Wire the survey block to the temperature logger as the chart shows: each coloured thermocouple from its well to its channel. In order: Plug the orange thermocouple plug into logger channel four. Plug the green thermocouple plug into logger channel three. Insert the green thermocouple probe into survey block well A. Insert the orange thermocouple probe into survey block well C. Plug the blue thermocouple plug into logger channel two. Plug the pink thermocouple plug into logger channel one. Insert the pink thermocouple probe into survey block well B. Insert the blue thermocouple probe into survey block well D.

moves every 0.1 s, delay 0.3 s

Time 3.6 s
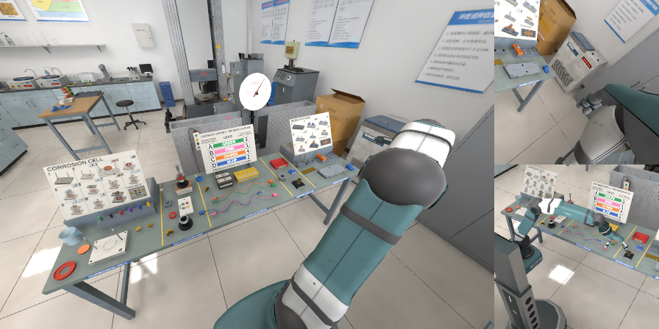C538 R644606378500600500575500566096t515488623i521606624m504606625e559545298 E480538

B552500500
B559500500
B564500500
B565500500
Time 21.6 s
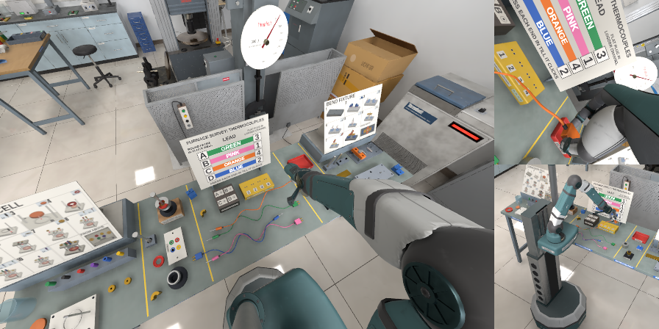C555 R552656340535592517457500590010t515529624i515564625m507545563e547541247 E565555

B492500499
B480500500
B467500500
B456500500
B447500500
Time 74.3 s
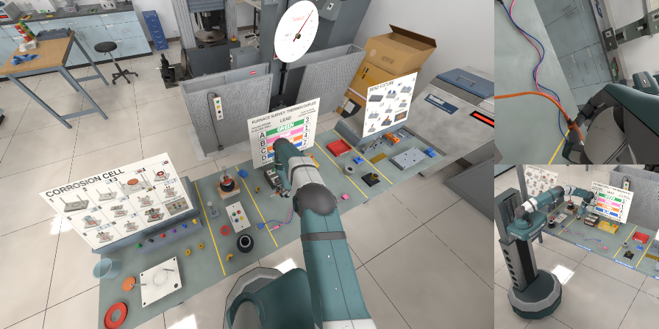C555 R537685335464591478553500415002t517533607i519557608m506545562e542599288 E565555

R502497505517493506500
R503496507522492507500
R503495509526490506500
R503496509527489505500
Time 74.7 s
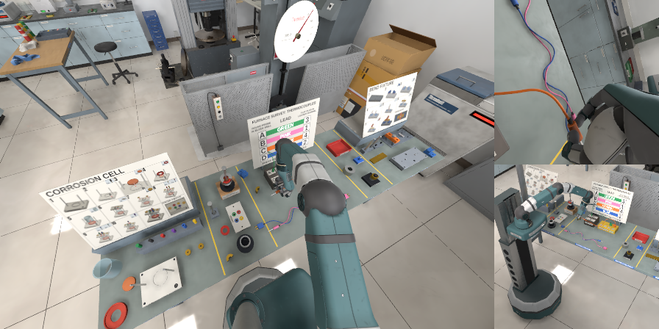C555 R538685338459591492558519421002t518533607i518557608m506545562e543586285 E565555

R503496509527488504500
R503496510527487503500
R503496510527488501500
R503497510527488500500
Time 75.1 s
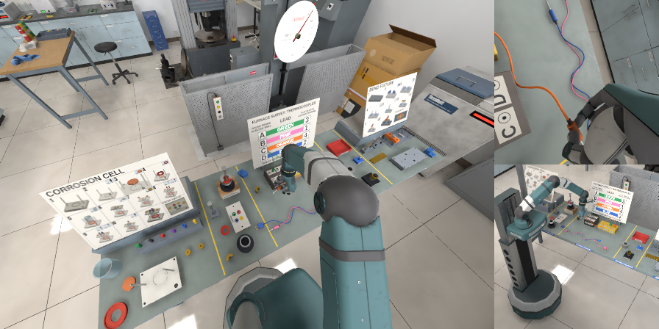C555 R540683343450585519566551445002t517534607i518557608m506545562e545568276 E565555

R503497510526488498500
R503497510526488497500
R504498510526489495500
R504498510526489494500
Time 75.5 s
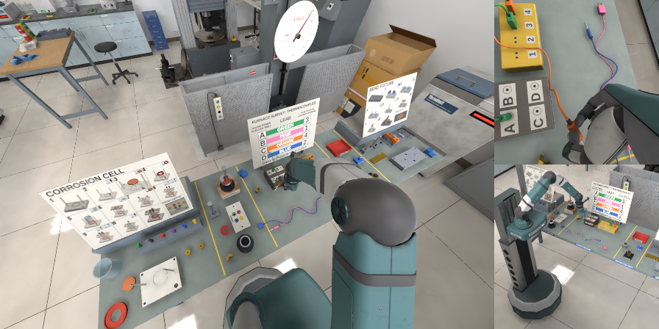C555 R540681348445573540574565482002t517534607i518556608m506545562e546559269 E565555

R503498511526490493500
R503498511526491492500
R503499511525491491500
R504499511526492490500
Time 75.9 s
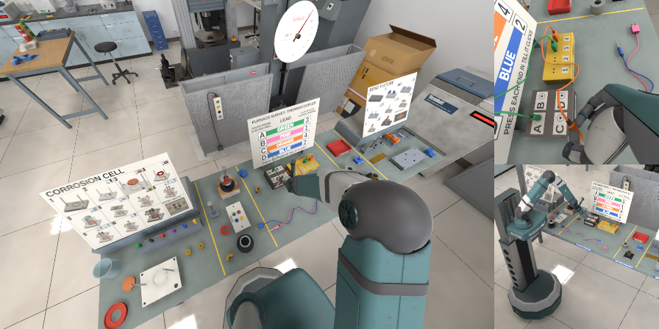C555 R541680353442559556579558520002t517534607i519556608m506545562e547559269 E565555

R503499511526493489500
R503499512526494488500
R502501512526495488500
R500508513523496489500
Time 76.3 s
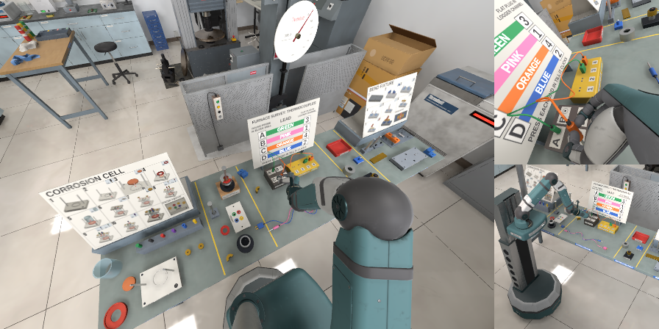C555 R543678358442545568582532548002t517534607i519556608m506545562e548566274 E565555

R497515513517497492500
R496519510510498495500t503512493
R497517507
R498510504
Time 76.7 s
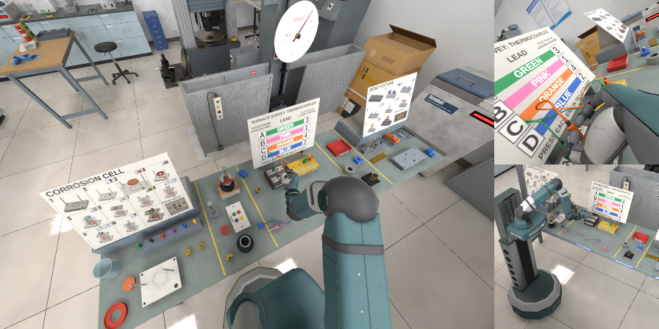C555 R543680364444531577581502559002t517534607i519556608m506545562e548581283 E565555

hold
hold
hold
R502502499
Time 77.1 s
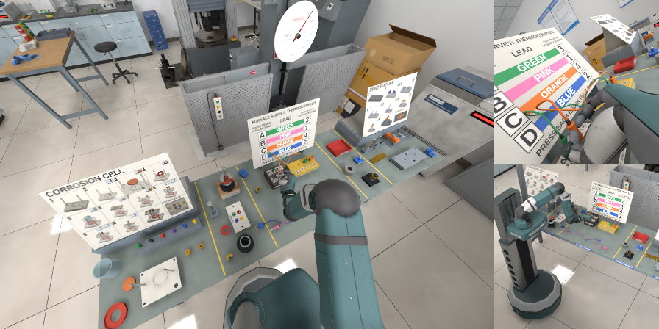C555 R541685366443529577580498560002t518534607i519556608m506545562e548588285 E565555

R503504498
R502505498
R501505499
R500506500
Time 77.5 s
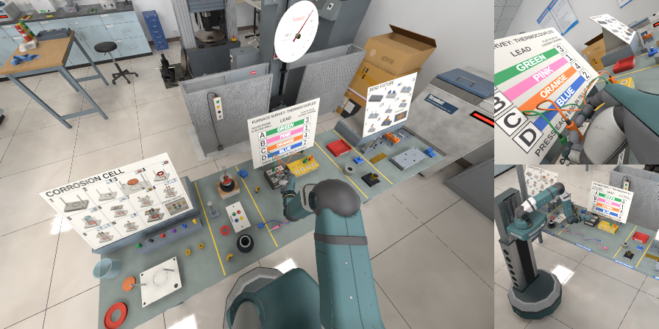C555 R542686365444529577581498559002t518533607i519556608m506545562e548588286 E565555

R500505500
R500503500
hold
hold
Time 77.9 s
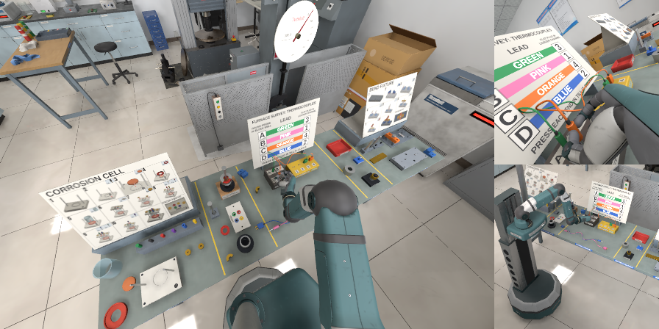C555 R542688365444529577581498559002t518533607i519556608m506545562e548590286 E565555

hold
R500505499t502517489i503485490m500500501
R500510499t503520487i504482488
R500511500t503521487
R500512499
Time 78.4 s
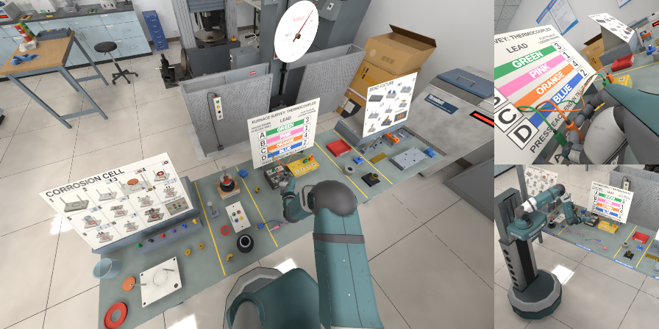C555 R542688365444529577581498559002t518533607i519556609m506545562e548591287 E565555

R500512499
R501513499
R500513500
R500512500
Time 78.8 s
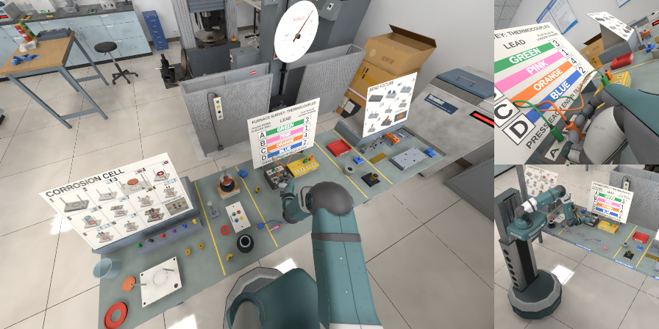C555 R542693365444529578581498559002t519534607i519556609m506545563e548596288 E565555

hold
R500508500
Ri504481487
hold
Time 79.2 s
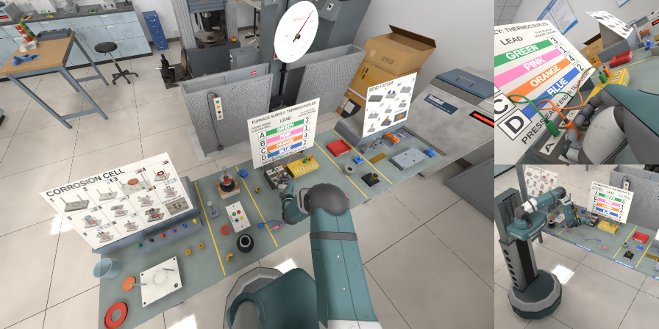C555 R542695366444529578581497559002t522534607i519556608m506545563e548598289 E565555

R500507500499500501500
R500503500
R500499500
R500498500
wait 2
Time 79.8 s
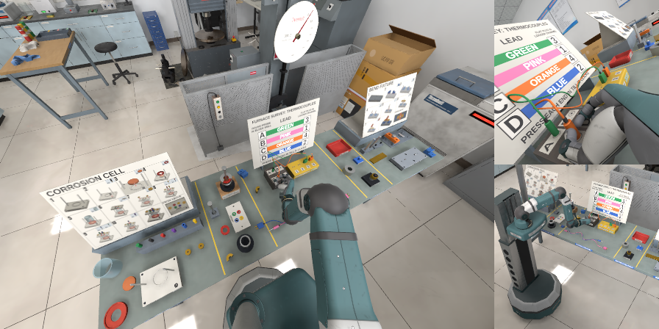C555 R543695365444529578581498559002t522533607i519556608m506545563e549597288 E565555

R500500500t499511494i502490494
Rt501500500i500499500
Rt500498500i499502500
Rt501495500i499505500
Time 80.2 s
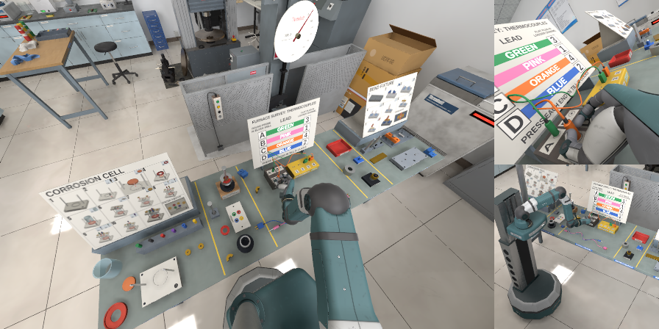C555 R543695365444529578581498559002t521533608i519556609m506545563e549597288 E565555

Rt499491499i499512499m500500502
R501500498t497493499i499510499m500501505
R505497493500501500500t497498499i499505499m500499508
R509493487500502500500t497502500
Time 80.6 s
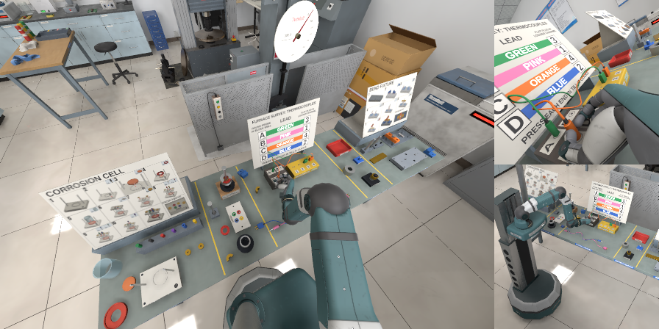C555 R543695365444529578581498559007t522530608i518559609m506545563e549597288 E565555

R512488482500502500500m500499507
R514482479500503500500m500500504
R516477478500503500500m500500502
R516473477500503500500
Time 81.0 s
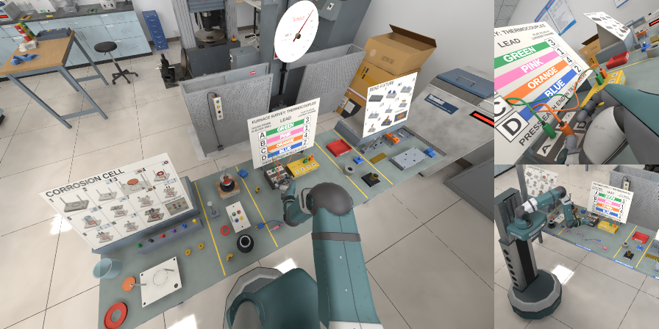C555 R545693361445529578582498558014t518526607i517567608m506544571e550593287 E565555

R515472478500503500500
R513474481500503501500
R510479485501503501500
R507485490
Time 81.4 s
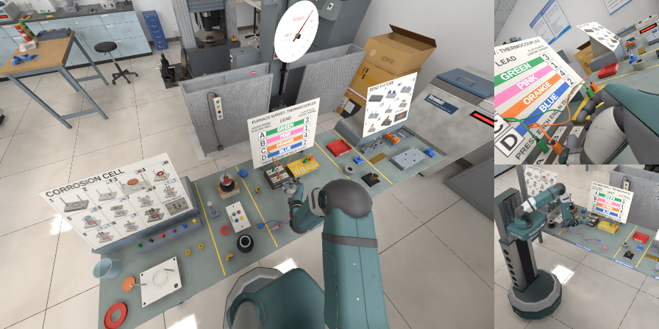C555 R552683351450530581585498553013t517527607i517567608m506544574e554581282 E565555

R503493495
hold
R500500500500500500500
hold
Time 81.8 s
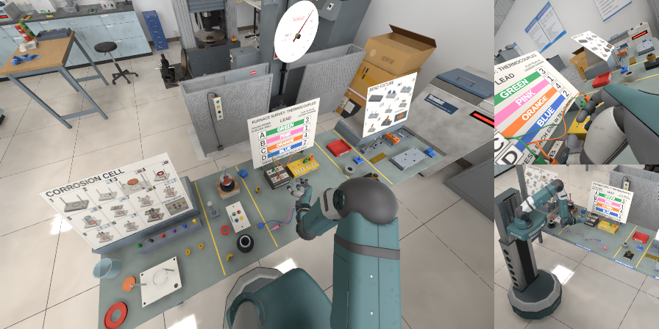C555 R556675346452529583586499550013t517527607i517567608m506544574e556575279 E565555

B499500500
B492500500
B480500500
B466500500
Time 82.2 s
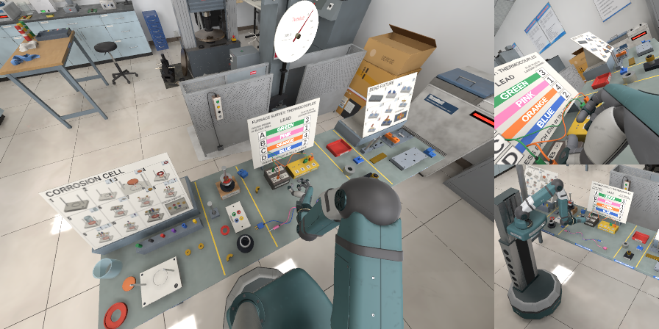C555 R556675346452529583586499550013t517527607i517567608m506544574e556575279 E565555

B454500500
B446500500
B441500500
B440500501
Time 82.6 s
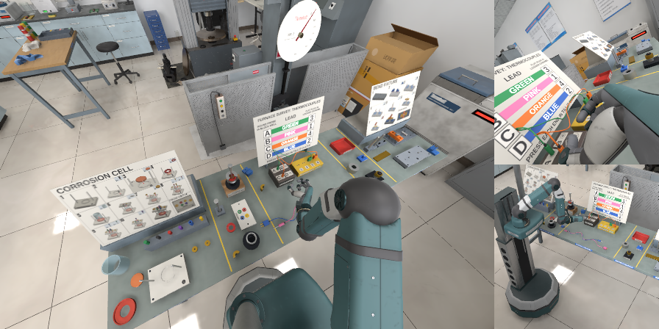C555 R556675346452529583586499550013t517527607i517567608m506544574e556575279 E565555

B443500501
B451500500
B461500500
B474500500
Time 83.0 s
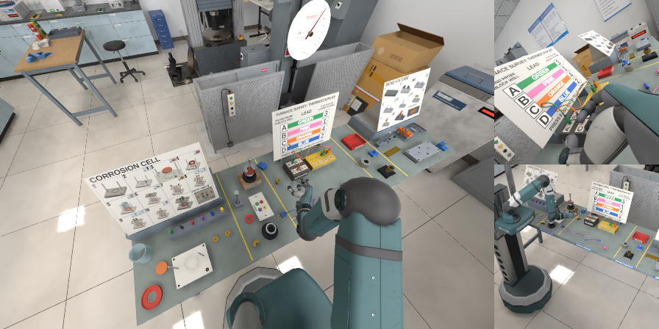C555 R556674346452529583586499550013t517527607i517567608m506544574e556575279 E565555

B488500500
hold
hold
hold
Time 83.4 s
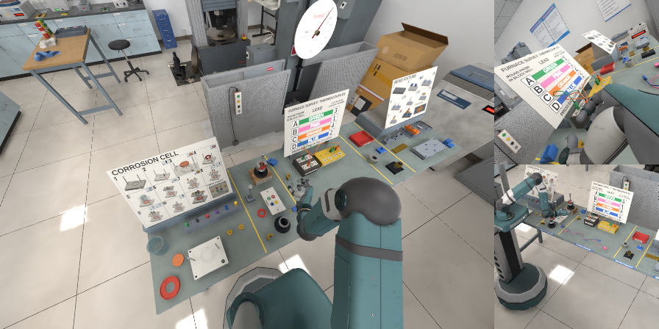C555 R557674346452529583586498550013t517527607i517567608m506544574e557575279 E565555

hold
hold
hold
Ri500501502
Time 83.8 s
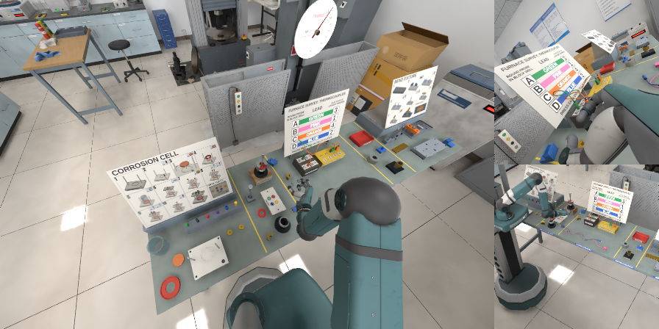C555 R556674346452529583586499550013t517527607i517567608m506544574e556575279 E565555

Rt500495508i498507510
Rt501481516i497522517
Rt501471516i498529514
Rt497468507i500528504
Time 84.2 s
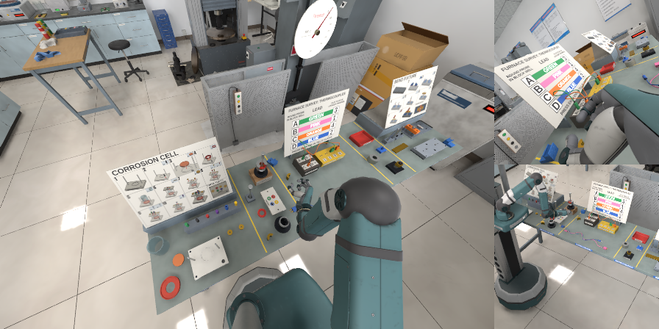C555 R556675346452529583586499550015t517526609i517569612m506544574e556575279 E565555

Rt498479501
Rt498490499i501507498
Rt499496499
hold
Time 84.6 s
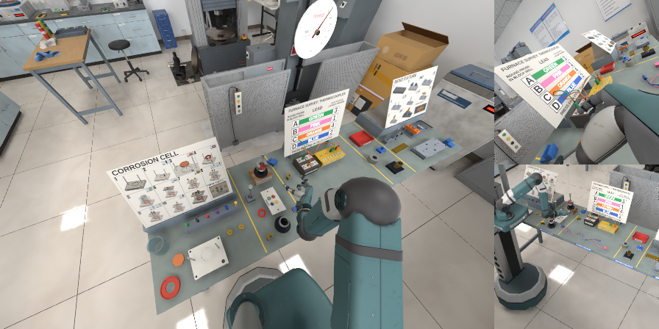C555 R556675346452529583586499550066t516492624i515603624m506544574e556575279 E565555

hold
R501501498495501503500t500512501i500485502
R502501497490502506500t500517501i500481502
R503502496486503508500t500515501i500484501
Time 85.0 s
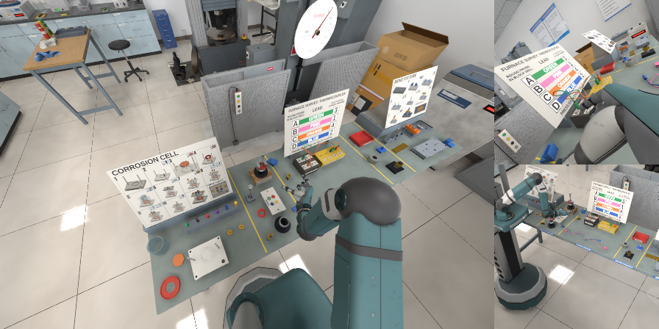C555 R556675346452529583586499550071t515488623i515605623m506544574e556575279 E565555

R503503494482504510500t500513500i500488500
R503503493479505512500t500514500i500488500
R504503493476506512500t500508500i500493500
R505504493475507512500t500505500i500496500m500500499
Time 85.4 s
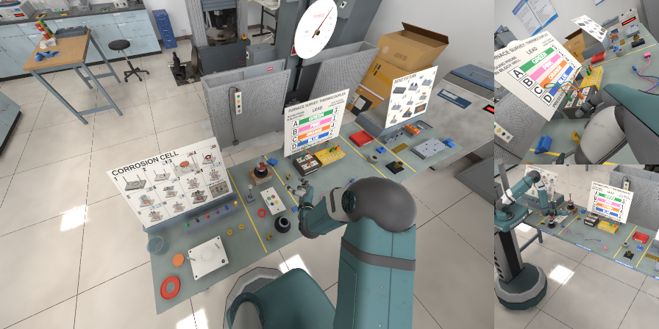C555 R557676344451539578587519545043t515506624i515585625m506544574e556566274 E565555

R505504494475508511500i500496500m499500500
R505504494475508511500t500503500m500500501
R505504493475509510500t500504500m500500501
R505504492475510509500t500502500i500498500
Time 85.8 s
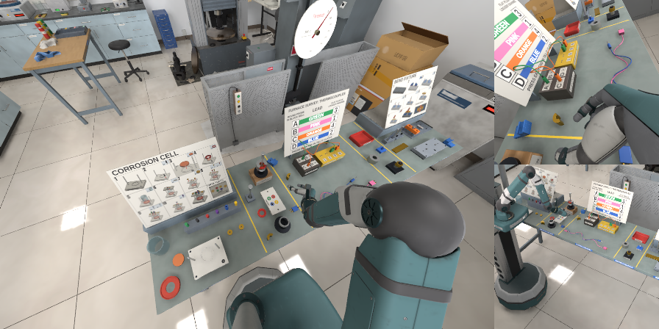C555 R559679341450555567585548524030t515515624i515576625m506544574e555556265 E565555

R505504493475510509500t500507499i500492499m500500498
R505505494474511508500t500502500i500497500m500500499
R505506494473511507500i500502500m500500501
R504505494473511506500m500500501
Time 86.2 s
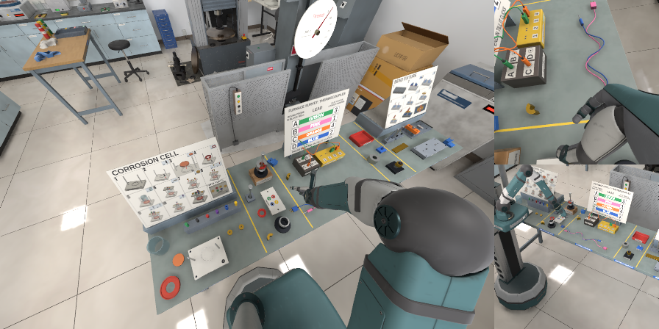C555 R560681337449569552577563492024t515519624i515572625m506544574e555553263 E565555

R504506494472512505500t500499500
R504507494472512504500
R504507494471512503500
R504507494471512502500
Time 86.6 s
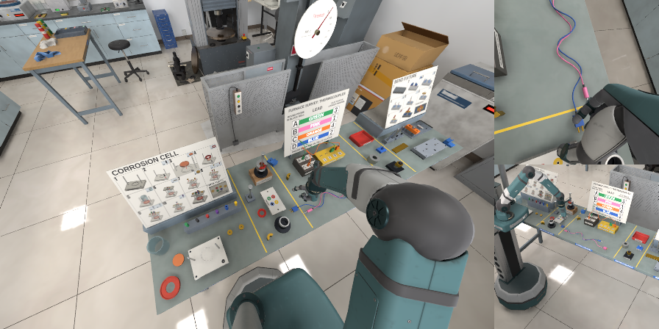C555 R562683334449581530566559453024t515520624i515574625m506543574e557560268 E565555

R504508494471512501500
R504508495471511500500
R504509495472509499500
R503514495477507499500
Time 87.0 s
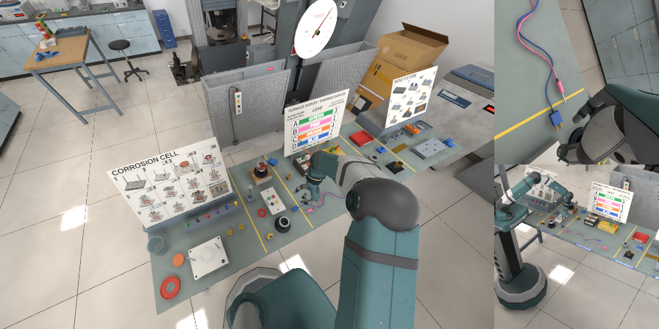C555 R564686330450587504553534422024t515519624i515574625m506544574e559576279 E565555

R503519496482505499500
R502521497490503499500
R501521498496501500500
R500513499
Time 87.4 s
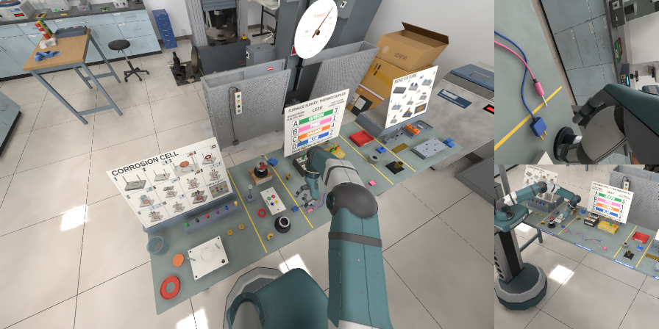C555 R565691328451584480543503410024t515519624i515574625m506544574e561599287 E565555

hold
hold
hold
R500509500
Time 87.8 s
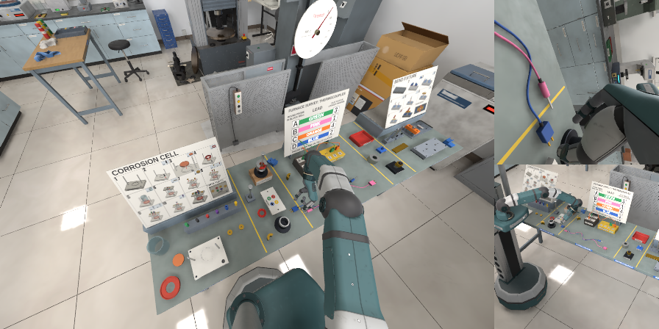C555 R565696327450584477542500409024t515519624i515574625m506544574e561606288 E565555

R500519500500499501500
R500524499499499502500
R500523499
R500519499
R500514500
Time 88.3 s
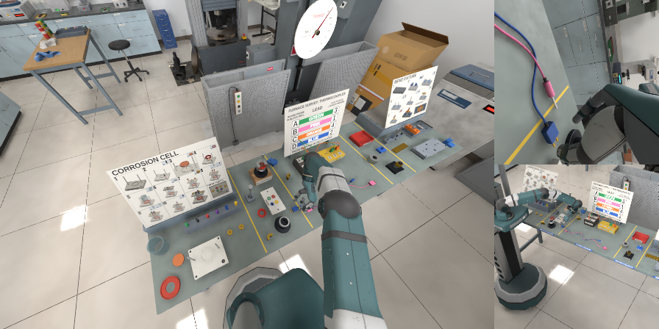C555 R565702327450583476543500410024t515519624i515574625m506544574e562613288 E565555

R500507500
hold
hold
Rt500505500i500495500
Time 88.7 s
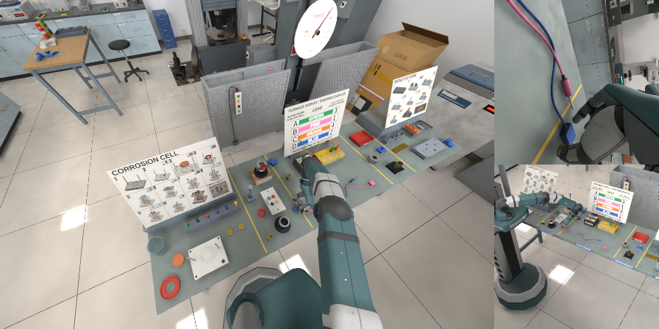C555 R565709327449583475543500410024t515519624i515574625m506544574e562619288 E565555

hold
Rt500505500
R500500500t500504500i500495500
Rt500504500
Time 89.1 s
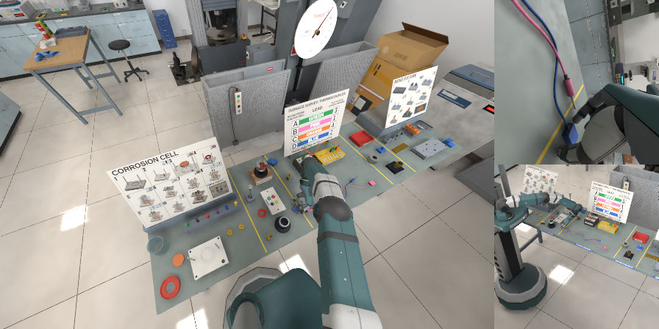C555 R565709327449583476543500410021t515522624i515571625m506543574e562619288 E565555

Rt500504500i500495500
Rt500504500i500495500
Rt500504500i500495500
Rt500502499i500497499
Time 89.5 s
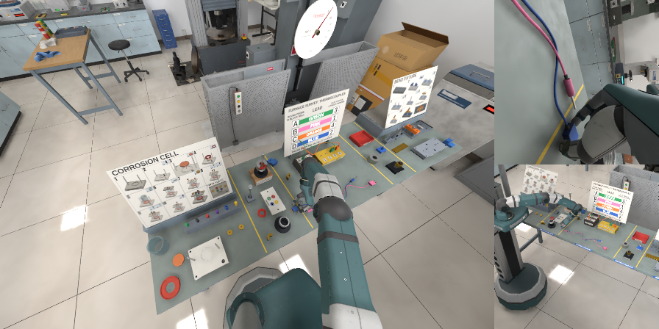C555 R565709327449583476543500410013t515527624i516566625m506543574e562619288 E565555

Rt501508498i501492497m500500498
Rt501513496i502487495m500500497
Rt501508498i501493498m500500497
Rt501507498i501495499m500500497
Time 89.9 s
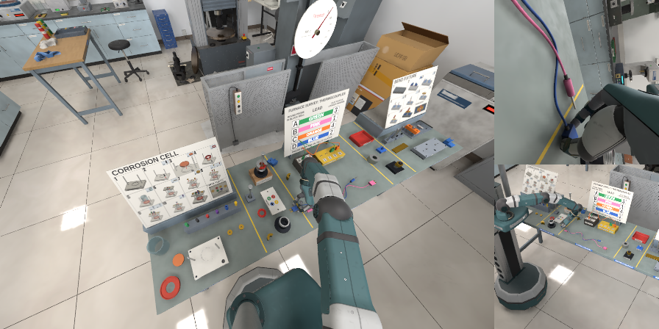C555 R565709327449583476543500410011t515528624i515564626m506543574e562619288 E565555

Rm500500497
R500495500t500506499m500500497
R500487500m500500497
R500476500
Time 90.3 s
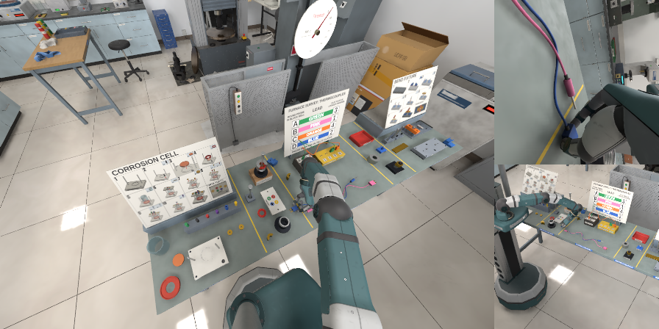C555 R565709327449583476543500410010t515529624i516564625m506544570e562619288 E565555

R501466500m500500497
R503455501
R505446502500501500500
R507445503t501507498i500493498m500501498
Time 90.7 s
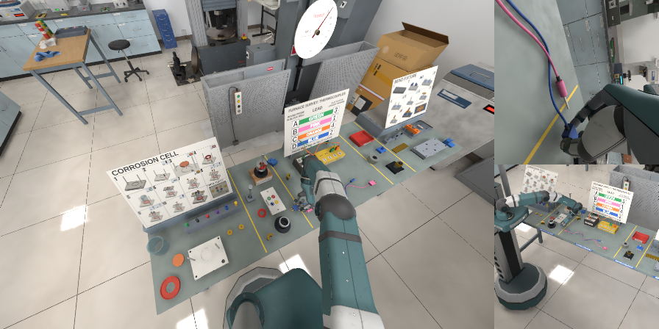C555 R565702327449583476543500410010t515529624i516564625m506544567e562609288 E565555

R507451503499501500500t502508498i501492498
R506462503499501500500t501510497i501490497m500501498
R504472502t501511497i501489497
R502484501t501509497i501490497
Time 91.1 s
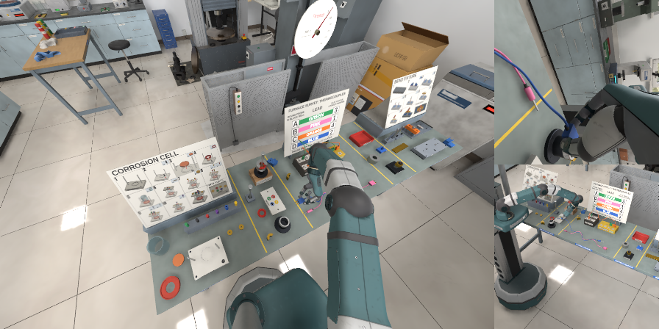C555 R568680328449583477542501409010t515529624i515564625m507544564e563595286 E565555

R501493500t500505499i501494499
hold
hold
R500501500500500500500i501494498m500500501
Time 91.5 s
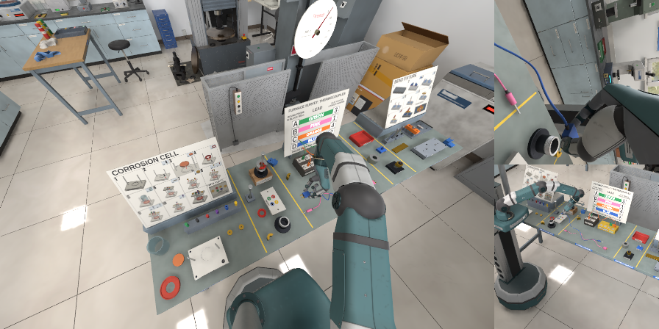C555 R569669329449583477541500409010t515529624i515564625m507545563e563591285 E565555

B505500500
B517500500
R502500500 B533500500
B545500500
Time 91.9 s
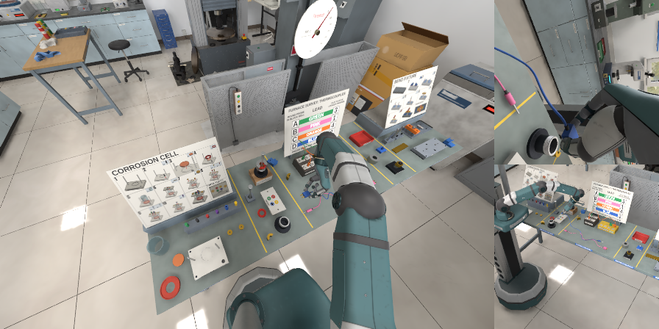C555 R569669329449583477541500409011t515529624i515563625m507545563e564591285 E565555

B552500500
B551500500
B545500501
B533500501
